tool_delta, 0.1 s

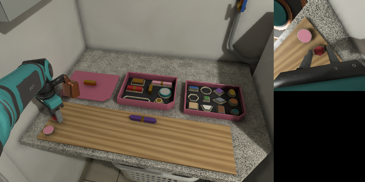R -343 650 565, 0 100 0, -77 0 64, 47. Camera 678, -2 68 74, 100 2 0

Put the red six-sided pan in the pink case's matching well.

R499501500500500500479
